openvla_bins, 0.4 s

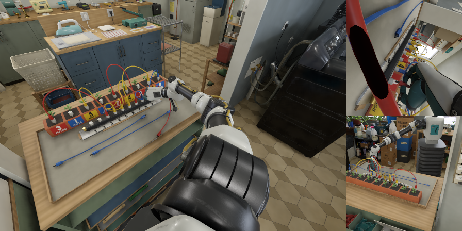R -155 -140 910, -46 -33 82, -87 33 -36, 2, tips 18 34 107, 19 57 108, 6 45 62, -10 43 55, -22 42 50. Base. Head -62 45. Camera 644, 1 -70 -72

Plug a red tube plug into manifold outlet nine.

124 124 134 121 131 125 0 128 128 128 128 128 128 128 128 128 128 128 128 128 128 128 128 128 128 128 128
